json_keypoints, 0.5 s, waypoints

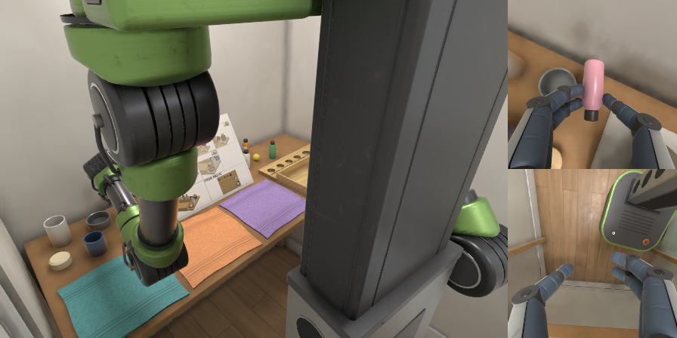R 168 -297 -13, 0 0 -100, -34 94 0, 55, tips 0 -37 146, 12 36 147, -12 36 147. L 704 232 92, 50 18 -84, 47 -88 9, 25, tips 0 22 145, 12 -20 147, -12 -21 147. Base. Camera -279 324 677, 72 -49 -50, -57 -82 -2
{"right": {"points": [168.0, -296.8, 107.4, 180.7, -331.9, -12.7, 154.9, -261.3, -12.6], "thumb": [0.0, -36.7, 145.7], "index": [11.5, 35.6, 146.6], "middle": [-11.5, 35.6, 146.6]}, "left": {"points": [643.3, 209.7, 193.3, 714.2, 212.1, 94.0, 693.3, 251.4, 90.1], "thumb": [0.0, 21.8, 145.3], "index": [11.5, -19.5, 146.7], "middle": [-11.5, -20.6, 146.7]}, "base": [0.0, 0.0, 0.000]}

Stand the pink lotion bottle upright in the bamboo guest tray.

{"right": {"points": [167.8, -296.7, 107.4, 180.7, -331.9, -12.7, 154.8, -261.3, -12.6], "thumb": [0.0, -37.0, 145.7], "index": [11.5, 35.6, 146.2], "middle": [-11.5, 35.6, 146.2]}, "left": {"points": [521.5, 246.4, 293.1, 610.7, 280.3, 218.9, 601.1, 307.6, 225.7], "thumb": [0.0, 9.7, 141.3], "index": [11.5, -10.1, 143.7], "middle": [-11.5, -10.1, 143.5]}, "base": [0.1, 0.0, 0.000]}
